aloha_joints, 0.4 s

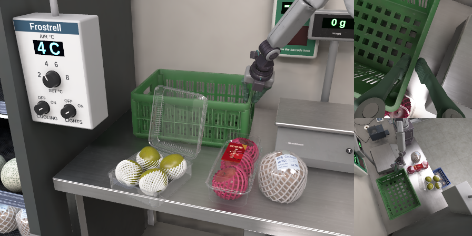R joints 21 47 99 -66 23 -59, 462 -262 164, 23 -47 -85, -97 -17 -17, 11. Camera 349 861 598, 29 -86 -42, -95 -31 -1
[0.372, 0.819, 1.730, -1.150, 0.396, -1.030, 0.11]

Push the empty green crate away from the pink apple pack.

[0.369, 1.013, 1.260, -0.723, 0.551, -1.517, 0.10]
